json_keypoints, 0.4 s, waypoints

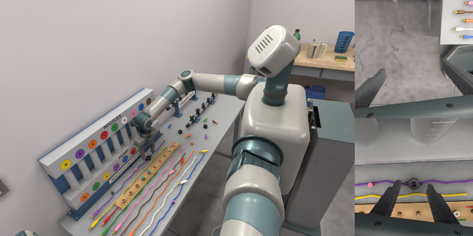R 642 -69 40, 13 -5 -99, -32 -95 0, 59. L 397 602 261, 0 0 -100, 0 -100 0, 128. Base. Camera 76 613 876, 38 -73 -57, -91 -40 -9
{"right": {"points": [626.3, -63.7, 158.8, 654.5, -32.1, 39.8, 629.2, -106.7, 40.1]}, "left": {"points": [397.2, 602.5, 380.6, 397.1, 528.3, 260.8, 396.9, 676.3, 260.5]}, "base": [0.0, 0.0, 0.000]}

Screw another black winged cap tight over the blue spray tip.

{"right": {"points": [628.3, -63.5, 147.6, 656.5, -31.9, 28.6, 631.2, -106.5, 28.9]}, "left": {"points": [397.3, 602.6, 380.5, 397.2, 528.4, 260.6, 397.0, 676.4, 260.4]}, "base": [-0.4, -0.4, 0.000]}
